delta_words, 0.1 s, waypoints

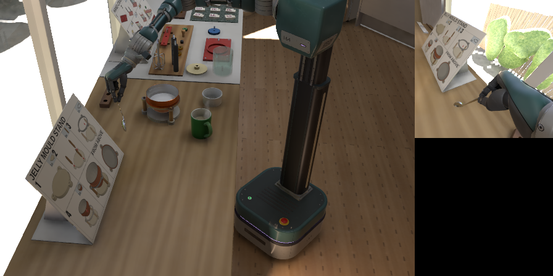R -326 1022 1496, -1 92 -39, -86 -21 -46, 0, tips 16 42 125, 16 53 126, 6 45 62, -10 43 56, -22 42 51. Base. Camera 1168, 1 63 78, 100 -2 0

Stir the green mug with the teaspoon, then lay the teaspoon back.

R left 2 down 1 cw 1 open 1t504521491i505476489m500500501r500500500l500500500 B501501500
